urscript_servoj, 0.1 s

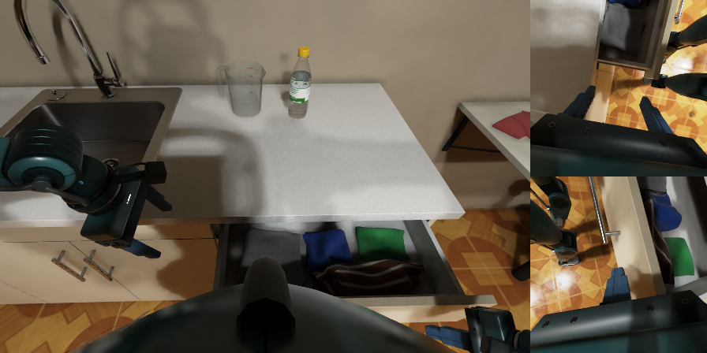R joints 40 98 -109 124 -91 -2 -93, 210 -327 847, 37 45 -81, 91 0 41, 0. L joints 104 67 -116 136 -97 60 -23, 340 192 1012, 13 -26 -96, -99 1 -14, 79. Torso joints 483. Base. Head 0 48. Camera 108 0 1409, 67 0 -74, 0 -100 0
servoj([0.7018, 1.7095, -1.9091, 2.1707, -1.5862, -0.0320, -1.6184]) # right
rq_move(255) # right
servoj([1.8113, 1.1739, -2.0289, 2.3670, -1.7012, 1.0489, -0.4072]) # left
rq_move(73) # left
set_torso([0.483])
set_base([0.000, 0.000, 0.0000])
set_head([0.0016, 0.8375])

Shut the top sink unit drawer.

servoj([1.1932, 1.7656, -2.3354, 2.1674, -1.3670, 0.0731, -1.8837]) # right
rq_move(251) # right
servoj([1.8161, 1.1755, -2.0260, 2.3657, -1.6936, 1.0540, -0.4113]) # left
set_torso([0.480])
set_base([0.000, 0.000, -0.0001])
set_head([0.0020, 0.8358])
